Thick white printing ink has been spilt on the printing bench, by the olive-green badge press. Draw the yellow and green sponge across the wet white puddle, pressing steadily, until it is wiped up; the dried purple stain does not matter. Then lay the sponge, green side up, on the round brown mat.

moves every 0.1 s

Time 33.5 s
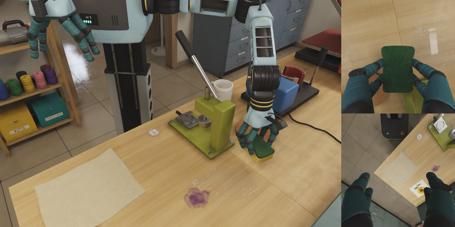C539 R439563382500600500599500488112t519434631i519566631m481566631r481434631e381522431 L566641383506599486409500458048t519531632i519468632m481467631r481532632e565558463

L528503558e505505554
L522504560500498499500e501506556
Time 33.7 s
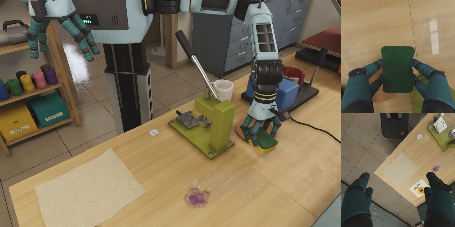C539 R439563382500600500599500488112t519434631i519566631m481566631r481434631e381522431 L573642395507599486410500456048t519531632i519468632m481467631r481532632e566559472

L517505562499498499500e497505557
L512507559e493505555
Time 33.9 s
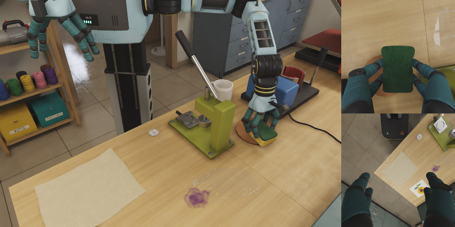C539 R439563382500600500599500488112t519434631i519566631m481566631r481434631e381522431 L576643405507599485411500455048t519531632i519468632m481467631r481532632e566560482

L509509554499498500500e491503547
L505512542
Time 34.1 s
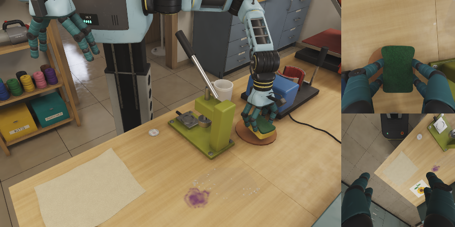C539 R439563382500600500599500488112t519434631i519566631m481566631r481434631e381522431 L578644414508598484411500454048t519531632i519468632m481467631r481532632e564561492

L503516530500499500500
L501518518
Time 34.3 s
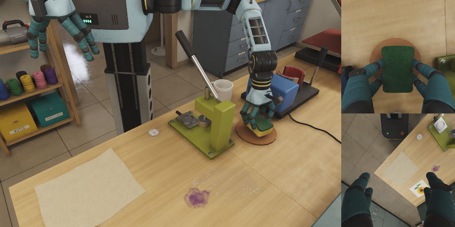C539 R439563382500600500599500488112t519434631i519566631m481566631r481434631e381522431 L578646418508598484411500454048t519531632i519468632m481467631r481532632e563560496

L500518509
L500514504
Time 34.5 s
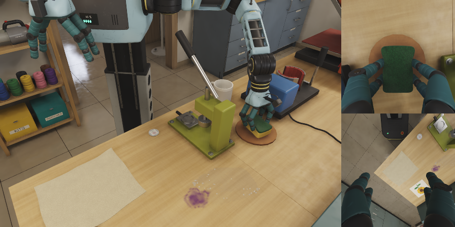C539 R439563382500600500599500488112t519434631i519566631m481566631r481434631e381522431 L578650420508599485411500454048t519531632i519468632m481467631r481532632e563560496

L499508502
hold
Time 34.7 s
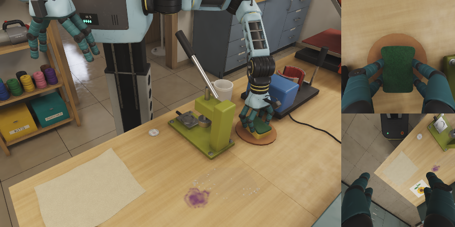C539 R439563382500600500599500488112t519434631i519566631m481566631r481434631e381522431 L578652420508599485411500454048t519531632i519468632m481467631r481533632e563560495

hold
hold
